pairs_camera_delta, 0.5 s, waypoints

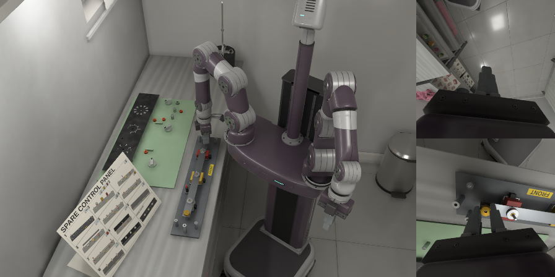R -13 4 2043, 4 73 69, 18 67 -72, 22. L 391 282 1372, -11 82 56, 78 42 -47, 0. Base. Camera 2309, -3 -72 -69

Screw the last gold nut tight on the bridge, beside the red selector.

R: position x=-2 y=+0 z=+1 rotation rx=+2.7 ry=+46.8 rz=+44.7 grip=-6 | L: position x=-1 y=+0 z=+0 rotation rx=+0.0 ry=+0.1 rz=-0.1 | base forward=+0 left=+0 turn_left=+0.0
